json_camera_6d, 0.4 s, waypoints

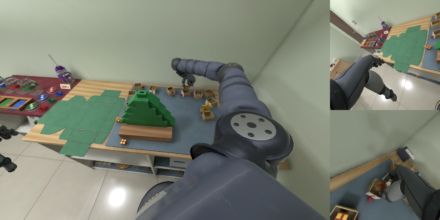R 167 -179 834, -1 64 76, 96 -22 19, 12, tips 15 27 124, 15 63 126, 7 44 64, -10 42 58, -22 41 53. L -407 102 289, 0 64 77, 67 57 -48, 96, tips 15 12 123, 21 -106 124, 4 -106 125, -13 -107 122, -28 -104 102. Base. Head -42 50. Camera 619, 0 -64 -77
{"right": {"position": [0.167, -0.179, 0.834], "rotation": [-0.293, -0.732, 0.615, 0.956, -0.219, 0.194], "gripper": 0.012, "thumb": [0.015, 0.027, 0.124], "index": [0.015, 0.063, 0.126], "middle": [0.007, 0.044, 0.064], "ring": [-0.010, 0.042, 0.058], "little": [-0.022, 0.041, 0.053]}, "left": {"position": [-0.407, 0.102, 0.289], "rotation": [0.744, -0.512, 0.429, 0.668, 0.569, -0.480], "gripper": 0.096, "thumb": [0.015, 0.012, 0.123], "index": [0.021, -0.106, 0.124], "middle": [0.004, -0.106, 0.125], "ring": [-0.013, -0.107, 0.122], "little": [-0.028, -0.104, 0.102]}, "base": [0.000, 0.000, 0.000], "head": [-0.730, 0.871]}

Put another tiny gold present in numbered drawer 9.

{"right": {"position": [0.169, -0.179, 0.835], "rotation": [-0.288, -0.733, 0.616, 0.958, -0.217, 0.190], "gripper": 0.000, "thumb": [0.016, 0.035, 0.123], "index": [0.016, 0.056, 0.124], "middle": [0.007, 0.044, 0.065], "ring": [-0.010, 0.041, 0.058], "little": [-0.021, 0.040, 0.053]}, "left": {"position": [-0.407, 0.101, 0.289], "rotation": [0.745, -0.511, 0.429, 0.668, 0.570, -0.479], "gripper": 0.096, "thumb": [0.015, 0.012, 0.123], "index": [0.021, -0.106, 0.124], "middle": [0.004, -0.106, 0.125], "ring": [-0.013, -0.107, 0.122], "little": [-0.028, -0.104, 0.102]}, "base": [0.000, 0.000, -0.001], "head": [-0.726, 0.864]}
